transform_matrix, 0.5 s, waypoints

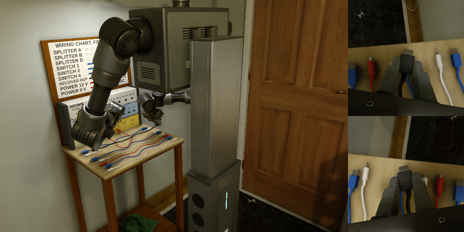R 450 -210 78, 19 -54 -82, -95 -32 0, 20. L 453 205 77, 18 54 -82, 95 -31 0, 20. Base. Camera -638 748 656, 66 -67 -35, -72 -70 -3
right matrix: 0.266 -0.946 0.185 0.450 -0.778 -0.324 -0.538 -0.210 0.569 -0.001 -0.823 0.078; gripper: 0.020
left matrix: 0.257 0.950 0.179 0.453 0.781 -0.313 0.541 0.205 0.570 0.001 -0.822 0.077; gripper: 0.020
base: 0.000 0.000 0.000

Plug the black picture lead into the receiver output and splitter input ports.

right matrix: 0.539 -0.755 0.373 0.450 -0.619 -0.655 -0.432 -0.199 0.571 0.002 -0.821 0.117; gripper: 0.000
left matrix: 0.523 0.772 0.362 0.447 0.633 -0.636 0.441 0.195 0.570 -0.002 -0.821 0.113; gripper: 0.000
